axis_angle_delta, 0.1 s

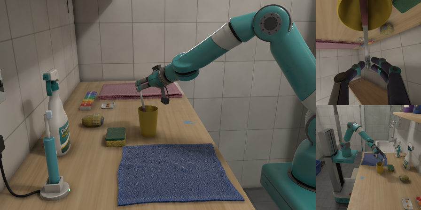R 521 -363 175, 56 -70 -45, 80 60 6, 12, tips 0 -14 122, 10 13 123, -10 12 123. Camera 550 626 443, -8 -94 -32, -100 9 0

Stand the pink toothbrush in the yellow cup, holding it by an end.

position: 0.0 0.0 0.0; gripper: 2.9; thumb: 0.0 -0.9 0.0; index: 0.0 0.9 0.0; middle: 0.0 0.9 0.0
